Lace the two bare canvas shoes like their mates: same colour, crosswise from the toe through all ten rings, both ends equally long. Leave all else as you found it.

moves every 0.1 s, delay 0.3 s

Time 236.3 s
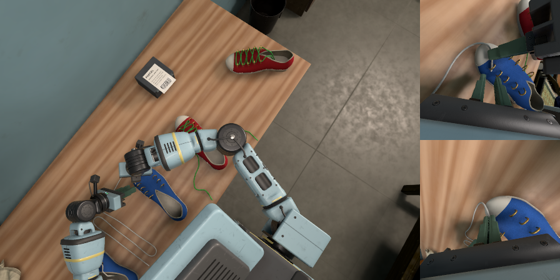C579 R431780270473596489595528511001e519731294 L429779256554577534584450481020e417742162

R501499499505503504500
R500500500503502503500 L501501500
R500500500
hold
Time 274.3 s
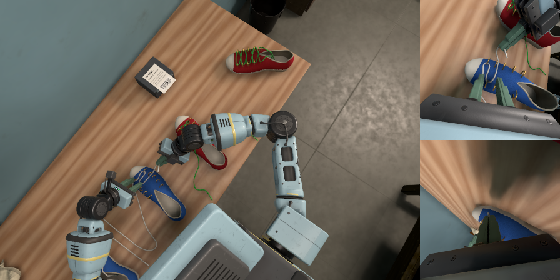C579 R454781280437569465577552464002e565741307 L437771262537584538587483454026e417732163

R497500497 L516490502493487507500
R497499496 L515492501494489507500
R498499497 L512495501495491505500
R499500498 L507500502497495503500
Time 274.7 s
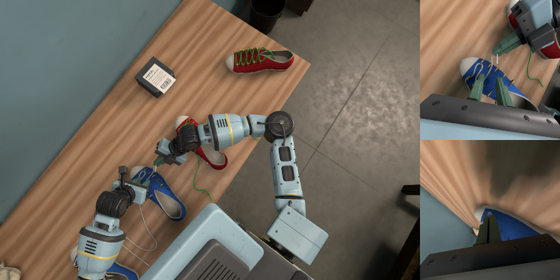C579 R451781279436569465577552463002e562742307 L444766262519592534596489475026e419721166

R499501499 L503504502499498501500
L501504501
hold
hold
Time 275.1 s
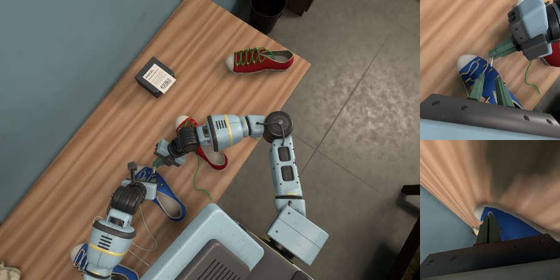C579 R451781278436569466577552463002e561742307 L448765263509595530599495486026e424715171

hold
Re501493501
R500500499e498487501
Re498485501 L500500500
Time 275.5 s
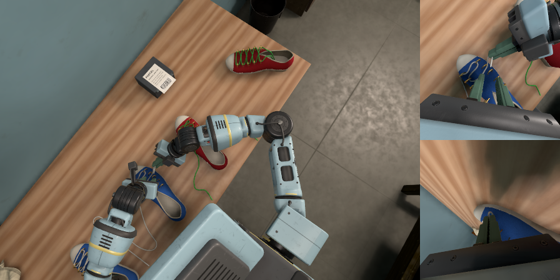C579 R450781278436569466577552463002e561742307 L449766263509595530599494487026e424716171

Re498483501
Re499482501
Re498483500 Le501497500
R500499500e498485500
